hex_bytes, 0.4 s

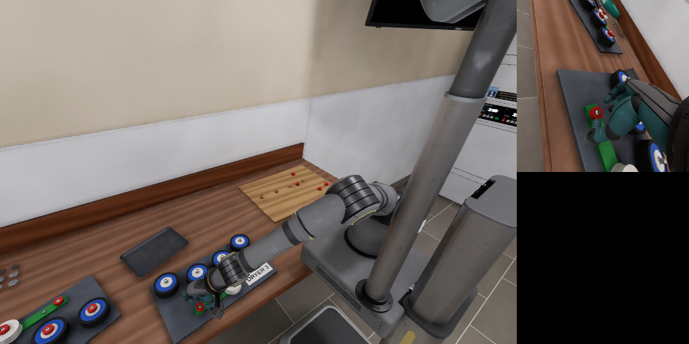R -148 683 394, 0 100 0, -95 0 31, 23, tips 13 15 90, 13 64 92, 5 37 62. Base. Camera 1540, 1 51 86, 100 -3 0

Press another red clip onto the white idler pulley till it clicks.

7FE7F581180080480BB8A80380D7F67FF7E67FE800800800800800800
